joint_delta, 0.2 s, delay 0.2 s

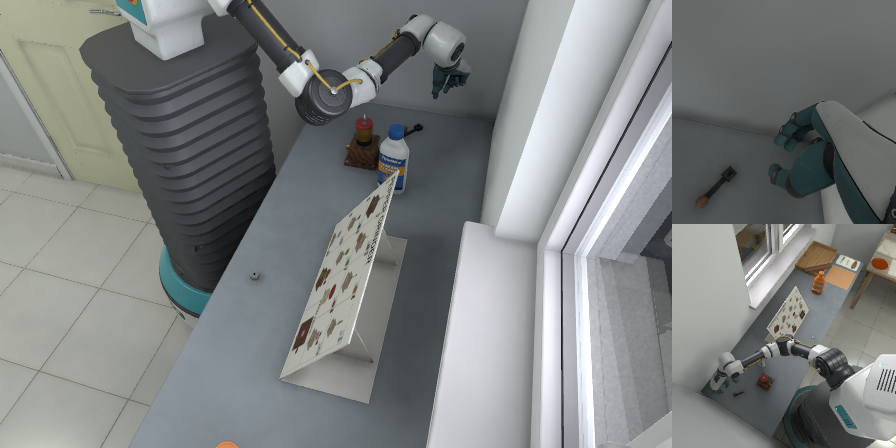R joints 9 46 95 57 -64 -6, 483 -426 129, -2 13 -99, 98 18 0, 23, tips 15 29 123, 23 67 125, 6 68 125, -10 40 65, -21 39 58. Torso joints 337. Base. Camera -474 -1063 873, 44 49 -75, 73 -68 -2

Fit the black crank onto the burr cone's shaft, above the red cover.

R548482435590436265507t499495501i500503501m500501501r500500501l500500501 B500500500
